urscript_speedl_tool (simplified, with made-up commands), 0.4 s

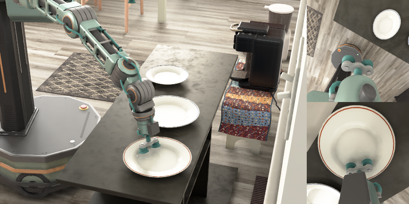R -5 925 1311, 15 97 -18, -77 0 -64, 40. L -80 675 1993, 0 100 0, -5 0 -100, 40. Camera 1586, 0 50 87, 100 -1 0

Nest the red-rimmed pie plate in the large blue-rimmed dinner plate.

right: speedl(in_tool([-0.031, 0.001, 0.032, 0.00, -0.05, -0.02]), a=5)
right: rq_move(0)
left: speedl(in_tool([0.000, 0.000, 0.000, 0.00, 0.00, 0.00]), a=5)
left: rq_move(0)
